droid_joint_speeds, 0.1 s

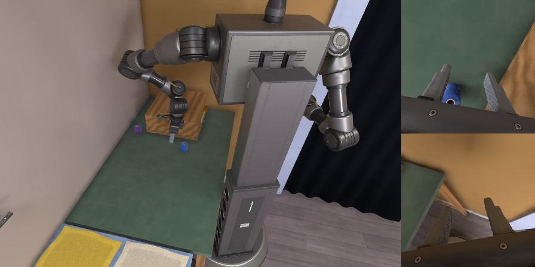R joints -33 14 -3 133 -13 -54 16, 341 -248 188, 68 13 -72, 20 -98 2, 50. L joints 55 43 -122 120 -61 -53 -113, 236 332 80, 3 17 -98, 99 -16 0, 52. Torso joints 942. Base. Camera -757 387 969, 74 -16 -65, -16 -99 6

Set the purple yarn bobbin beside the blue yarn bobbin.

[0.01, 0.00, 0.00, 0.00, 0.00, 0.00, 0.00, 0.55, 0.11, 0.51, 0.07, -0.24, 0.47, 0.36, -0.84, 0.53, 0.000, 0.000, 0.000, 0.00]
